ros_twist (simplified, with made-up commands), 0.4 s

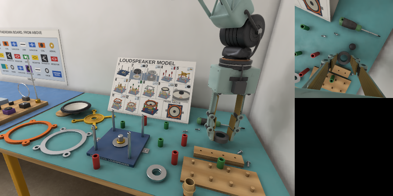R 649 -676 55, 0 -1 -100, 27 -96 1, 56. Camera 96 -565 375, 89 27 -36, 30 -95 2

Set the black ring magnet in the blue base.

twist: {linear: {x: -0.075, y: 0.225, z: 0.196}, angular: {x: 0.00, y: 0.00, z: 0.17}}
gripper: {position: 0.053}
